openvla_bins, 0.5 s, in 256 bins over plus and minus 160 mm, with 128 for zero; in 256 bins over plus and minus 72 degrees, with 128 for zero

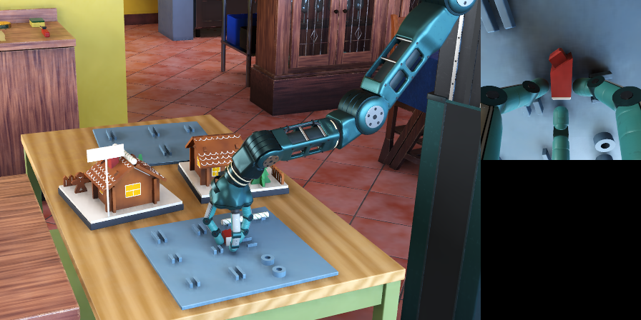R -22 183 1621, -2 93 36, 96 12 -26, 32, tips 0 -24 153, 21 12 152, -21 12 152. Base. Camera 783, 2 -93 -36

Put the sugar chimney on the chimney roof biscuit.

128 128 128 128 128 128 34 128 131 128 126 126 127 134 125 128 128 128 128
